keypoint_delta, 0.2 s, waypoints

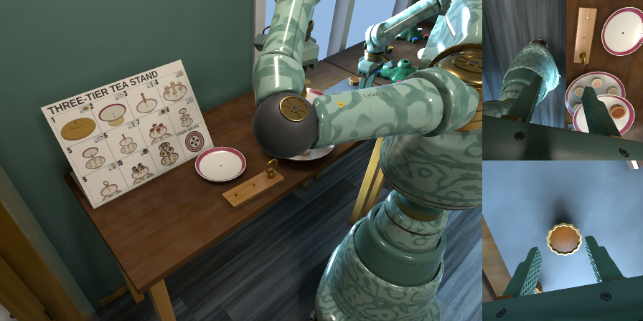R 486 695 1192, 1 100 0, -70 0 -71, 56. L 102 393 660, 0 100 -1, -45 1 89, 52. Base. Camera 752, 0 67 74, 100 0 0

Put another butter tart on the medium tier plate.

R502508493495501504504501496 L500500500500500500499501500 B500500500
